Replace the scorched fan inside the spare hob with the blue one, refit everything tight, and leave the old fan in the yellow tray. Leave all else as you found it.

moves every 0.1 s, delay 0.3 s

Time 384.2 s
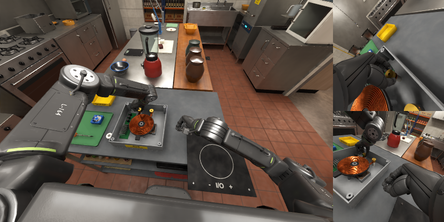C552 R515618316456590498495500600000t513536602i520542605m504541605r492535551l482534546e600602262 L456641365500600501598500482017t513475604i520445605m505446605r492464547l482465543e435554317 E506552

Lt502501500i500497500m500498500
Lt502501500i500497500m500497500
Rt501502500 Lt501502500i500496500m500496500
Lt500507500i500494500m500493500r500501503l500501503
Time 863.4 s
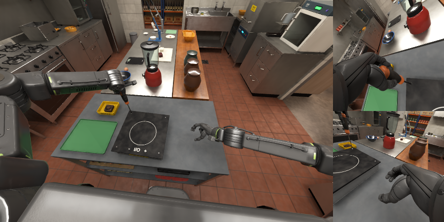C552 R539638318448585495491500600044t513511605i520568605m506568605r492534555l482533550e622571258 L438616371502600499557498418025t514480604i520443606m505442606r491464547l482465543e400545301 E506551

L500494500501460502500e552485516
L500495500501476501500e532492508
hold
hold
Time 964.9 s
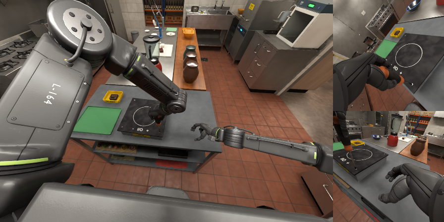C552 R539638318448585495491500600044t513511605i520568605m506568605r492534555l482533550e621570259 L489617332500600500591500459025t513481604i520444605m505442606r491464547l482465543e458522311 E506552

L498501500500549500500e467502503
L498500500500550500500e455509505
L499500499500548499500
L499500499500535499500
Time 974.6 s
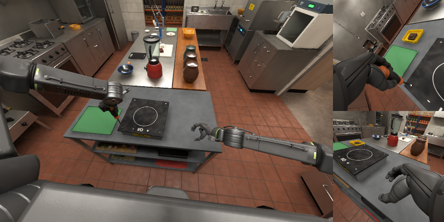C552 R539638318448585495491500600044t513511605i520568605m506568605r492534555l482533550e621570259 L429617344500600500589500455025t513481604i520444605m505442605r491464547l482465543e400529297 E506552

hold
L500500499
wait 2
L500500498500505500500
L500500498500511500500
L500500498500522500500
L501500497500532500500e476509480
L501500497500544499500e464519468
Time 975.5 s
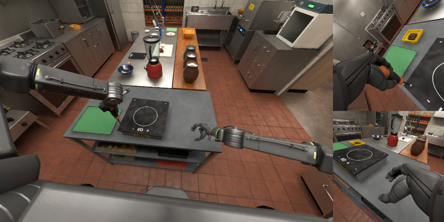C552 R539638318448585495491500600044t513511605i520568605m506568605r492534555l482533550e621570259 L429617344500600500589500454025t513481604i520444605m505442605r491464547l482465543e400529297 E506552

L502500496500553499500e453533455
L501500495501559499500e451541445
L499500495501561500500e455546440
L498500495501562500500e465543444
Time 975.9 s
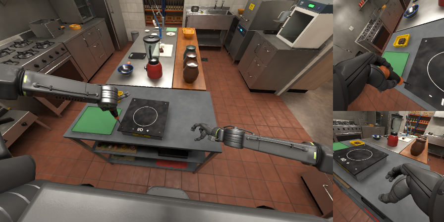C552 R539638318448585495491500600044t513511605i520568605m506568605r492534555l482533550e621570259 L430617343500600499571500429025t513481604i520444605m505442605r491464547l482465543e393531291 E506552

L497500495501562500500e474535451
L496500496501562499500e484524464
L495500497502562499500e491514477
L495499498502562498500m500510497e496506492
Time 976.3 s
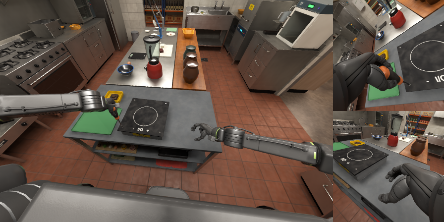C552 R539638319448585495491500600044t513511605i520568605m506568605r492534555l482533550e622570259 L431617343500600498512498401025t513481604i520444605m505443605r491464547l482465543e379544275 E506552

L495499499502561498500
L496499500501562498500
L498499500501562498500
L499499500500563497500
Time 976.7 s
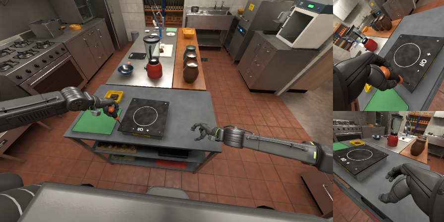C552 R539638319448585495491500600044t513511605i520568605m506568605r492534555l482533550e621570260 L429617341498600498446497416025t513481604i520445605m505443605r491464547l482465543e375550266 E506552

L500499500500563497500
L500499501500563498500e526499548
L500499501500562498500
L499499501499557499500e531496545
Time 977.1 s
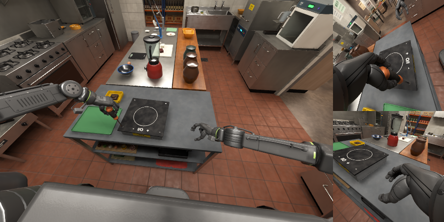C552 R539638319448585495491500600044t513511605i520568605m506568605r492534555l482533550e621570259 L428618341498600500405498468025t513481604i520445605m505443605r491464547l482465543e378550272 E506551

L500499500499549499500e531488540
L500499500499533500500
L500499499499519500500e516490518
hold
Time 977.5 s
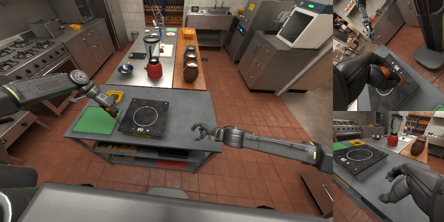C552 R539638318448585495491500600044t513511605i520568605m506568605r492534555l482533550e621570259 L427617342500600501406500535025t513481604i520445605m505443605r491464547l482465543e385550285 E506551

hold
hold
hold
L501498499500498500500
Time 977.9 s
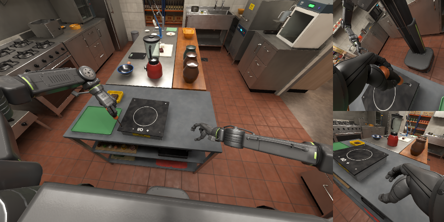C552 R539638318448585495491500600044t513511605i520568605m506568605r492534555l482533550e621570259 L427617342500600500420500560025t513481604i520444605m505443605r491464547l482465543e391546292 E506552

L501496499500496500500
L501494499500495500500
L500492499500493500500
L500493499500485500500
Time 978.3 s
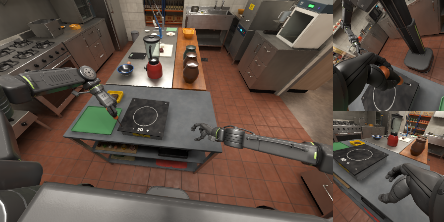C552 R539638318448585495491500600044t513511605i520568605m506568605r492534555l482533550e621570259 L427617342500600500420501560025t513481604i520444605m505443605r491464547l482465543e391546292 E506552

L501496499500474500500
L502498500500457500500
L502499500500443500500e471509458
L501498500501433500500
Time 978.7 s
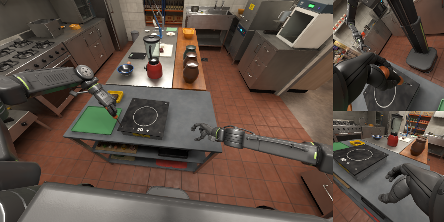C552 R539638318448585495491500600044t513511605i520568605m506568605r492534555l482533550e621570259 L427615342500600500414500551025t513481604i520444605m505443605r491464547l482465543e390546291 E506552

L501498500501429500500
L502498500501429500500
L503498500501431499500
L505497501502433498500
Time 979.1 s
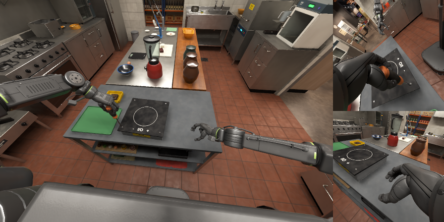C552 R539638318448585495491500600044t513511605i520568605m506568605r492534555l482533550e622570259 L427616342498600499400498492025t513481604i520444605m505442605r491464547l482465543e382548279 E506551

L505496501503435498500
L505496501503434498500
L504496502503431499500
L503496503503428499500
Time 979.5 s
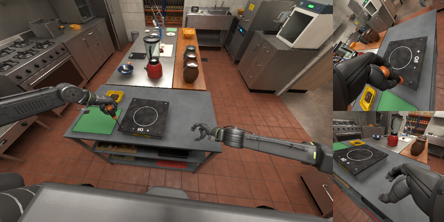C552 R539638319448585495491500600044t513511605i520568605m506568605r492534555l482533550e622570259 L428616343498600498434497425025t513481604i520444605m505442605r491464547l482465543e376550267 E506552

L503496504503426500500
L502497503503430501500
L503498502502439501500e529484552
L503499500502448501500e536464552
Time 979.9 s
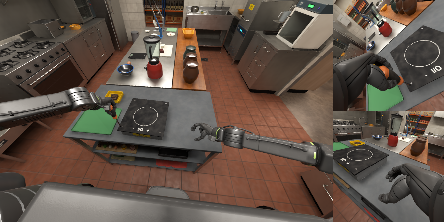C552 R539638319448585495491500600044t513511605i520568605m506568605r492534555l482533550e622570259 L429616343500600497503497400025t513481604i520444605m505442605r491464547l482465543e376550268 E506552

L502498500501453502500e544449551
L499497500500456503500e548447546
L497496500500462503500e546456537
L497496500500474502500e532472523
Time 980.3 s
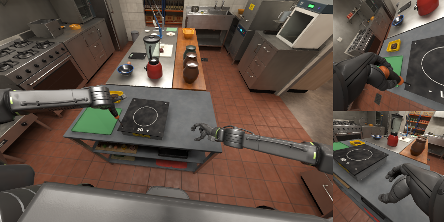C552 R539638318448585495491500600044t513511605i520568605m506568605r492534555l482533550e621570259 L430616344502600500564498423025t513481604i520444605m505442605r491464547l482465543e384546283 E506551

hold
hold
hold
hold
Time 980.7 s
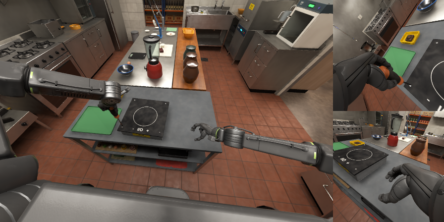C552 R539638318448585495491500600044t513511605i520568605m506568605r492534555l482533550e621570259 L429615344501600501588500452025t513481604i520444605m505442605r491464547l482465543e397531295 E506551

hold
L500499498
L501500497499500501500
L500501497
L500502497
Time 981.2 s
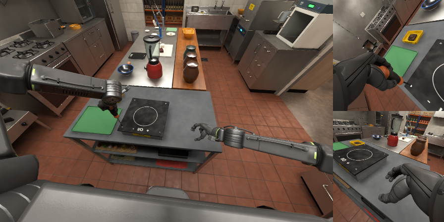C552 R539638318448585495491500600044t513511605i520568605m506568605r492534555l482533550e621570259 L429615344500600500589500455025t513481604i520444605m505442605r491464547l482465543e399530296 E506552

L500503498500500500500
L500505498
L500505499500504500500
L500504499500510500500t502480494
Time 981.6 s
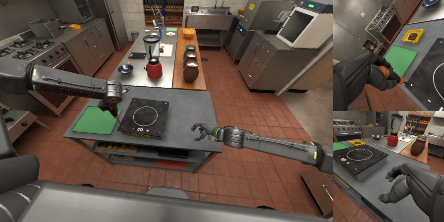C552 R539638318448585495491500600044t513511605i520568605m506568605r492534555l482533550e621570259 L429616344499600499589500455025t513481604i520444605m505442605r491464547l482465543e399530296 E506552

L499502498500521500500
L498500496500533500500
L497501495500545499500e465515466
L498501495500553499500e453529452
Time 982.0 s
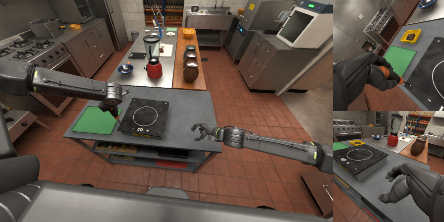C552 R539638318448585495491500600044t513511605i520568605m506568605r492534555l482533550e621570259 L429617344499600499586500449025t513481604i520444605m505442605r491464547l482465543e399531296 E506551

L498501496500558499500e452541444
L498500497501561500500e457546440
L497500498501562500500
Re499501501 L497501498501562500500e477533454
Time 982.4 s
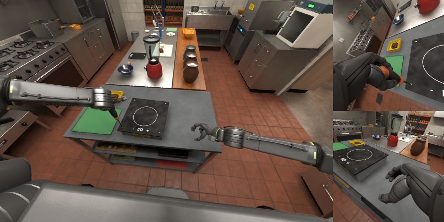C552 R539638318448585495491500600044t513511605i520568605m506568605r492534555l482533550e621570259 L429618343500600499552499415025t513481604i520444605m505442605r491464547l482465543e388535287 E506551

L498501499501562499500
L497501499502562499500e492514482
L497500500502562499500
L497500501502562498500
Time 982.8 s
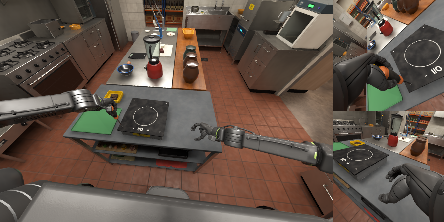C552 R539638319448585495491500600044t513511605i520568605m506568605r492534555l482533550e622570259 L429617342499600498487498401025t513481604i520444605m505443605r491464547l482465543e377547271 E506552

L498500502501562498500
L500500502501562497500
L502500501501563497500
L503500500500563497500
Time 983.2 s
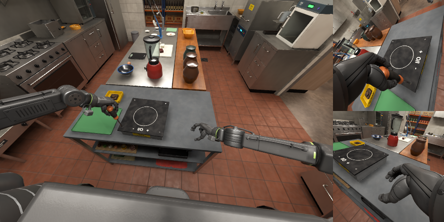C552 R539638319448585495491500600044t513511605i520568605m506568605r492534555l482533550e621570260 L428618342498600499427498432025t513481604i520444605m505443605r491464547l482465543e375550267 E506552

L503500500500563498500
L502500499500562499500e530499547
L502500499499557499500
L502500499499549499500e531491539
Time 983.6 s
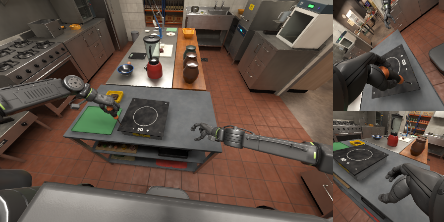C552 R539638319448585495491500600044t513511605i520568605m506568605r492534555l482533550e621570259 L428617343499600501400499494025t513481604i520444605m505443605r491464547l482465543e380550276 E506552

L501500499499534500500
hold
hold
hold
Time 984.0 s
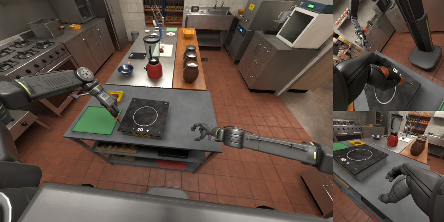C552 R539638318448585495491500600044t513511605i520568605m506568605r492534555l482533550e621571259 L428618343500600501414500551025t513481604i520444605m505443605r491464547l482465543e388550289 E506552

hold
hold
L501496499500498500500e501497501
L501492499500495500500e499495499
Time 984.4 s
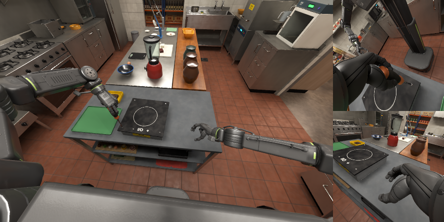C552 R539638318448585495491500600044t513511605i520568605m506568605r492534555l482533550e621571259 L428618343500600500420500560025t514481604i520444605m505443605r491464547l482465543e391548293 E506551

L501492499500485500500e493496492
L501494499500474500500e487497484
L501497498500457500500e477502470
L501498498500442499500
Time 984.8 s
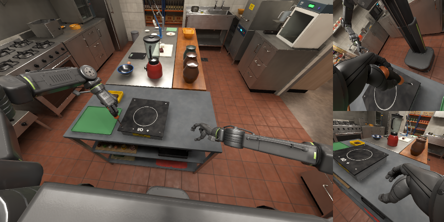C552 R539638318448585495491500600044t513511605i520568605m506568605r492534555l482533550e621570259 L428616343500600500419500558025t513481604i520444606m505442606r491464547l482465543e391547292 E506552

L500498499500432499500
L500498500501428499500t500480495i498509497m500510497
L501498500501429499500
L503498499501432499500
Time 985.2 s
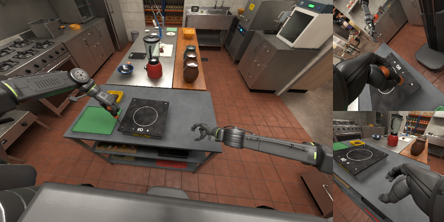C552 R539638318448585495491500600044t513511605i520568605m506568605r492534555l482533550e621570259 L429616343499600500401499514025t513481604i520444606m505442606r491464547l482465543e385547284 E506551

L504497499502435498500e488509471
Re499501501 L505496500502437498500e493510481
L504496500502437499500
L503496501503433499500
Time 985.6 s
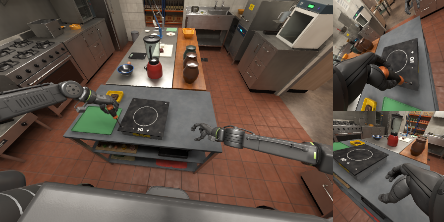C552 R539638318448585495491500600044t513511605i520568605m506568605r492534555l482533550e622570259 L428616343497600498420497440025t512481605i520444605m505442606r491464547l482465543e377549270 E506551

L502497503503429500500
L501496504504426500500
L501496503504429500500
Re500500500 L502498502503438501500e527487550
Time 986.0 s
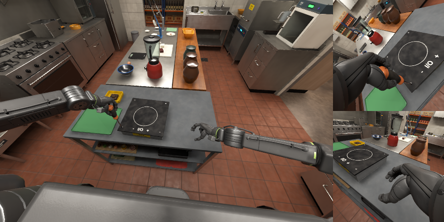C552 R539638319448585495491500600044t513511605i520568605m506568605r492534555l482533550e622570259 L429616342499600497478497403025t512481605i520444605m505442606r491464547l482465543e375551266 E506551

L503499500502448501500e535466553
L501499499500454502500e542449552
L498497499500457502500e546444546
L495495500500459503500t503480494m500511496e547449539
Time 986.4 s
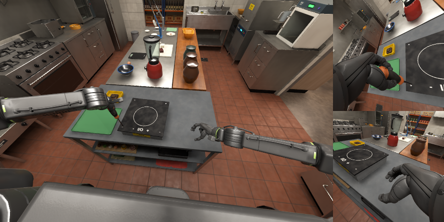C552 R539638318448585495491500600044t513511605i520568605m506568605r492534555l482533550e621571259 L430616343501600499550498413025t512481605i520444605m505442606r491464547l482465543e381550278 E506552

L495495500500468503500e536465527
Le523480516
L498498499500491501500
hold
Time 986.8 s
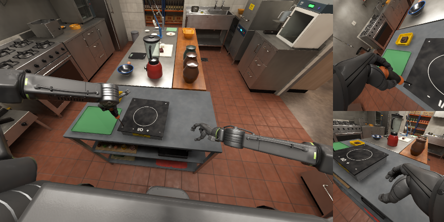C552 R539638318448585495491500600044t513511605i520568605m506568605r492534555l482533550e621571259 L430616343501600500583499444025t512481605i520444605m505442606r491464547l482465543e393535292 E506552

hold
hold
L498499496
L497500494
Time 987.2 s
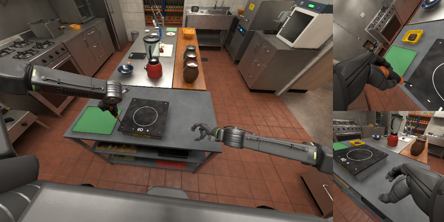C552 R539638318448585495491500600044t513511605i520568605m506568605r492534555l482533550e621571259 L429615344500600500589500455025t513480604i520444605m505442606r491464547l482465543e399530296 E506551

L497501494
L498502495
L499503497
L500504498499501500500
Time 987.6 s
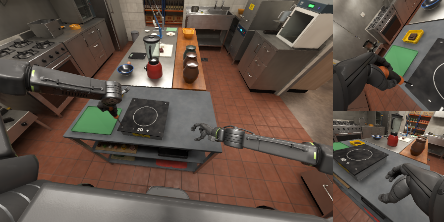C552 R539638318448585495491500600044t513511605i520568605m506568605r492534555l482533550e621571259 L429616343500600500589500455025t513480604i520444605m505442606r491464547l482465543e398530296 E506551

L500504499500504500500
L500503499500510500500
L500502499500521500500
L499501499500532500500
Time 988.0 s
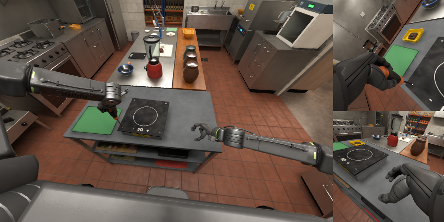C552 R539638318448585495491500600044t513511605i520568605m506568605r492534555l482533550e621571259 L429617342500600499589500454025t513480604i520444605m505442606r491464547l482465543e398531296 E506552

L499501499500544500500e467514468
L500501499500553499500e457530455
L499501499500559499500e454541445
L499501498501561500500e459543443
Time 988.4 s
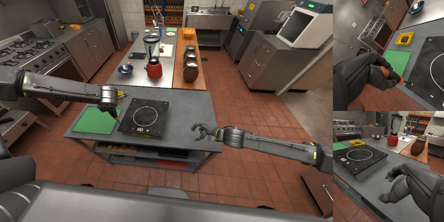C552 R539638318448585495491500600044t513511605i520568605m506568605r492534555l482533550e621571259 L428617343500600499575500434025t513480604i520444605m505442606r491464547l482465543e394532293 E506552

L498500498501562500500e468540446
L497501498501563500500t500481494
Re500500501 L497501499501563500500e486524466
L497500500502562499500
